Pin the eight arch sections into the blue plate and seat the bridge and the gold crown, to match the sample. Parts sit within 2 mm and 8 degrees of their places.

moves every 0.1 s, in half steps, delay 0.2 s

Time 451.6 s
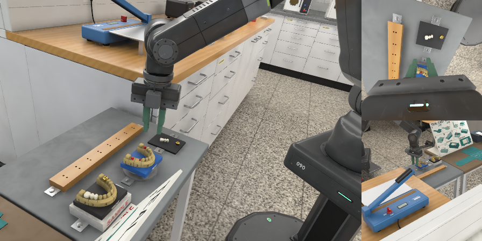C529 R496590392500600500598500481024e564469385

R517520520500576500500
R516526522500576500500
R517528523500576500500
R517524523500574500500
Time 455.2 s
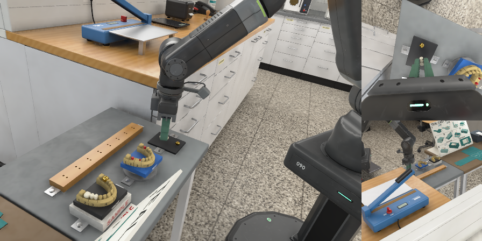C529 R503601402500600500499500400012e561471390

R465454403500512500500
R462464401500514500500
R463480402499514502500
R468492412499512502500
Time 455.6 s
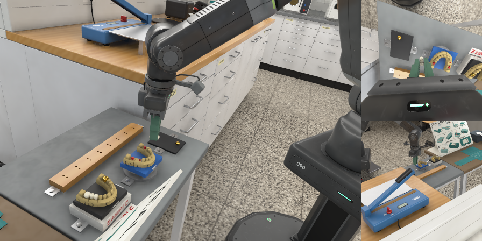C529 R496591384500600501491501400012e564469382

R477496438500508500500
R488498465
R496498486499502502500
R501498496
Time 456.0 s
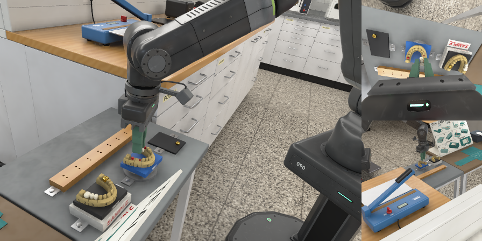C529 R489589368500600501483501401012e562473373

hold
hold
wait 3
R500506500
R500512500
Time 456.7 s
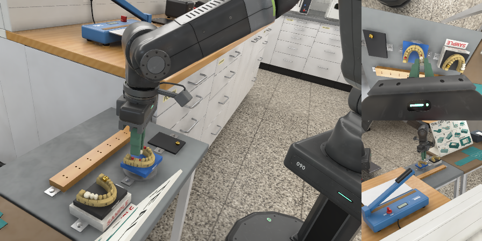C529 R489589367500600500482500402012e562473372

R500512500
R502510501
R502510501
R503508500
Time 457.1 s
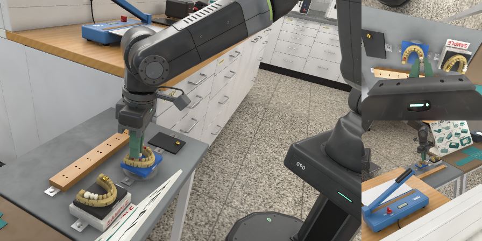C529 R489591367500600500482500402012e561475372

R503506500
R501504498
R501504498
R503504500
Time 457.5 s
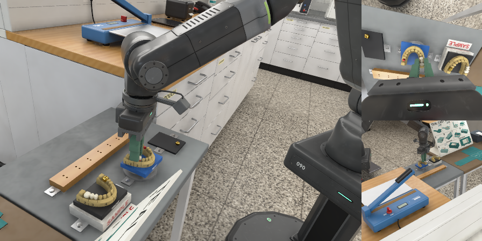C529 R489594367500600500482500402012e560476372

hold
R502500501
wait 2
R503500500500500500510
R503500500500500500506
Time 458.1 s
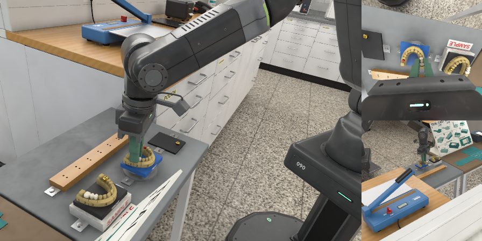C529 R489594367500600500482500402012e560476371

hold
hold
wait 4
R500492500
R500486500
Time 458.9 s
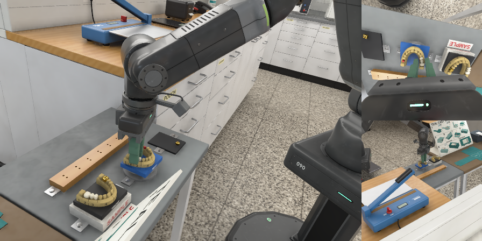C529 R489595367500600500482500402018e560476371

R503484500
R504488501500498500500
R509490508500494500500
R516488519500486500505
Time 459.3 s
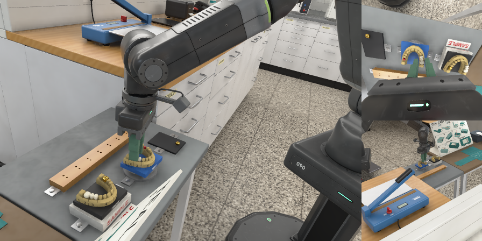C529 R489592367500600500483500402018e561475372

R528488538500468500500
R541492557500454500500
R551496570500446500500
R555500574500440500500
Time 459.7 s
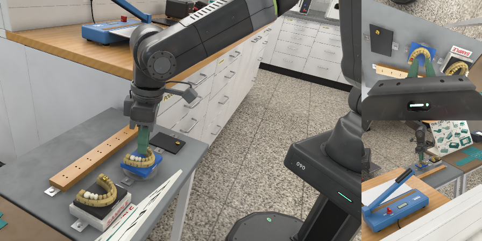C529 R493590373500600500500500400018e563472374

R557516575500438500500
R557532575500438500500
R552542571500442500500
R547542562502448501500
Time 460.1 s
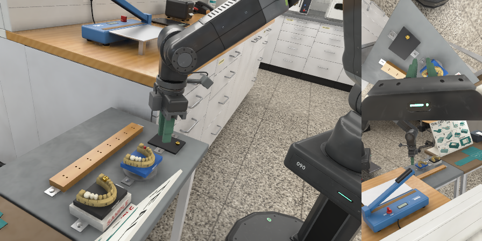C529 R505593389500600500544500410023e568466382

R534528543503462500500
R522510527501478498500
R511502512500490500500
hold
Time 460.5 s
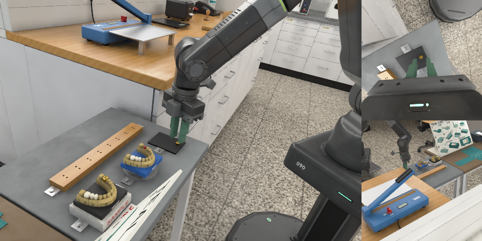C529 R513600401500600500572500430023e566467389

hold
hold
hold
R503506500
R503512500
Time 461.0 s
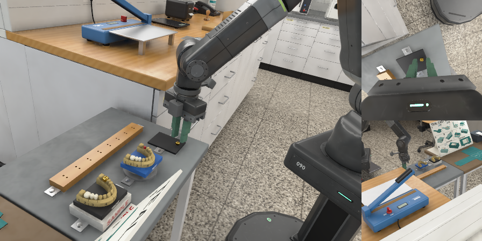C529 R514601402500600500573500432023e566467390

R503512500
R503510500
R503510500
R503508500
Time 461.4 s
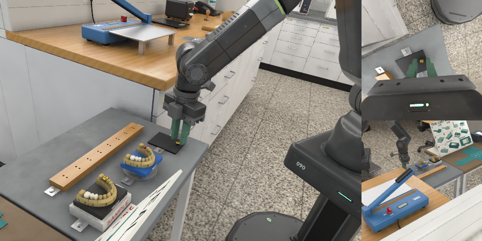C529 R514603402500600500573500432023e565468389

hold
hold
R501498498500500500477
hold
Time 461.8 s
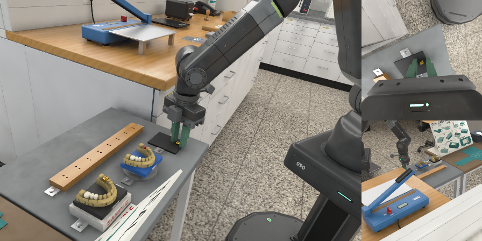C529 R514605402500600500573500432023e564469389

hold
hold
hold
hold
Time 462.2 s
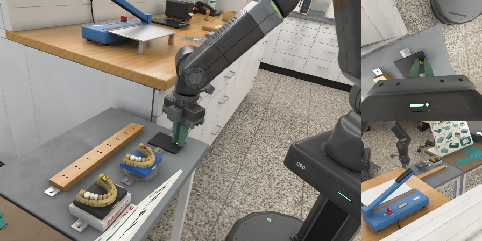C529 R514605402500600500573500432012e564469389

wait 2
R503490500
R503482500500502500500
R498476496500508500500
R492472491500518500500
R484468478500536500500
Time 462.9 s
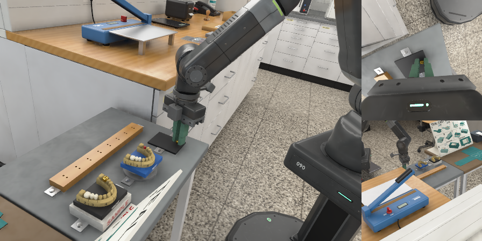C529 R514603402500600500573500432012e565468389

R476464469500554500500
R469462463500564500500
R467466458500568500500
R466472457500572500500
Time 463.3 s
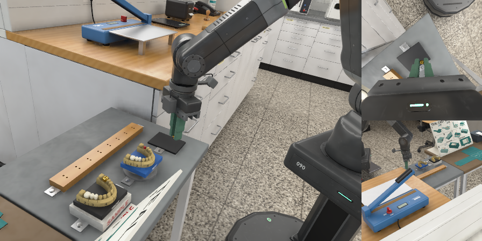C529 R510596398500600500552500415012e568466387

R464478459500572500500
R466486460500572500500
R467492458499572502500
R467494461500568503500
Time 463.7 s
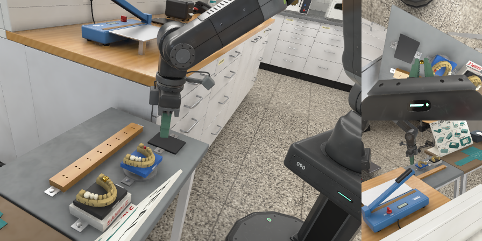C529 R502590389501600500501500400012e567466383

R472496465500560500500
R481498476500544500500
R489500485500526500500
R497500495499512502500
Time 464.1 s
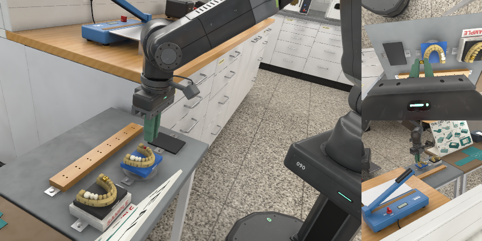C529 R495589380501600500452500412012e564470379

R501498498
hold
hold
hold
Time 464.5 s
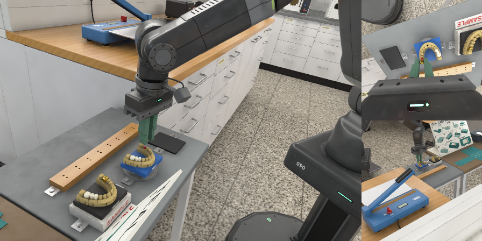C529 R493589379500600500442500419012e564470378

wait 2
R500506500
R500512500
R500512500
R503510500
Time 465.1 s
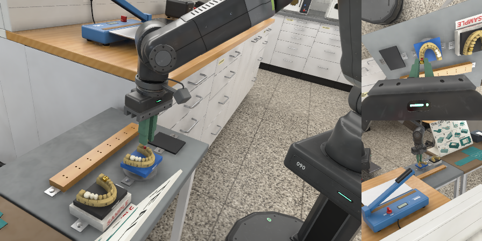C529 R493590378500600500442500419012e563471378

R503508500
R503506500
R503506500
R503506500
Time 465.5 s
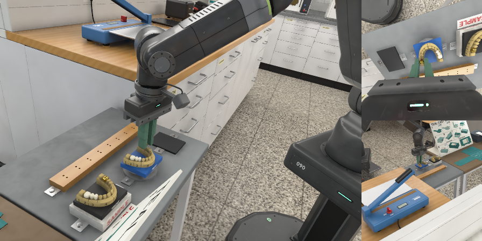C529 R493593378500600500442500419012e562472378

R501506498
R501506498
hold
hold
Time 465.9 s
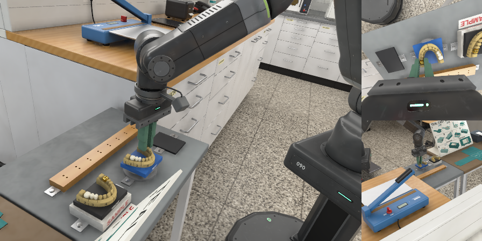C529 R493594378500600500442500419012e561473378

R503500500500500500510
R503500500500500500506
hold
hold
hold
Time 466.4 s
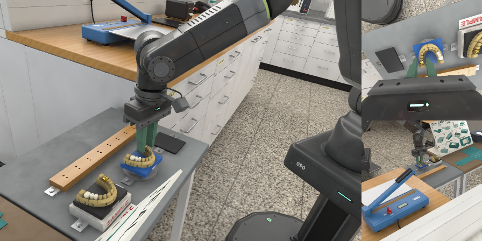C529 R493595378500600500442500419022e561473377

hold
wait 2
R502492501
R502486501
R503480500
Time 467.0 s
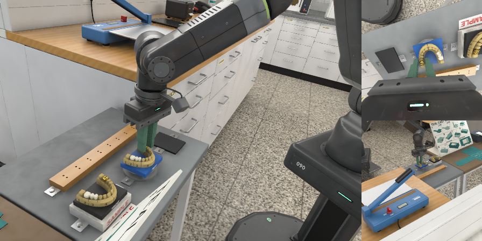C529 R493595378500600500442500419018e561473377

R504472498500500500523
R510456501
R519442503500500500540
R537430506500500500540
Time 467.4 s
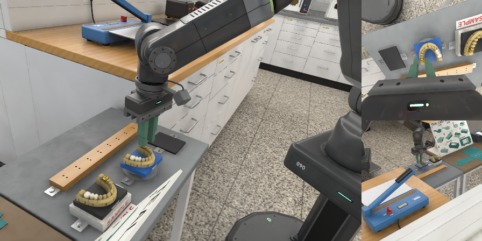C529 R493590378500600500442500419018e563471378

R556424509500500500537
R573428510
R580440511
R575456512
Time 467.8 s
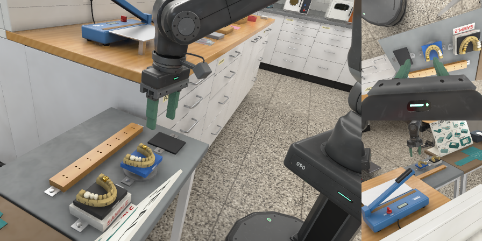C529 R502574380500600500442500419060e574461380

R565472511
R544486507501500498500
R526492504
R513496500
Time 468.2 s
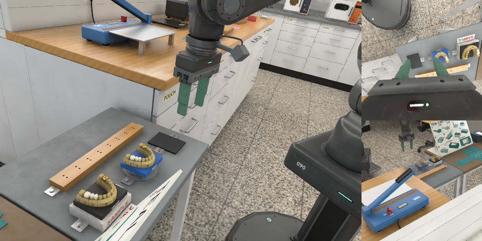C529 R517566382500600500442500419060e590452384

hold
hold
hold
hold
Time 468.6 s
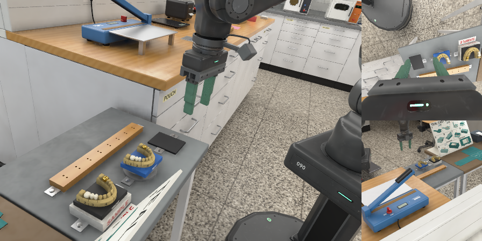C529 R519565382500600500442500419060e593451384

hold
hold
hold
hold
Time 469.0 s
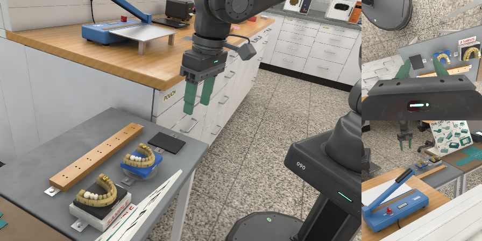C529 R519565382500600500442500419060e593451384

hold
hold
hold
hold
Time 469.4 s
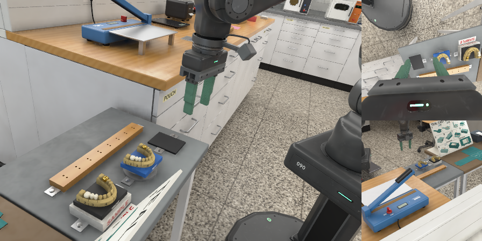C529 R519565382500600500442500419060e593451384

done
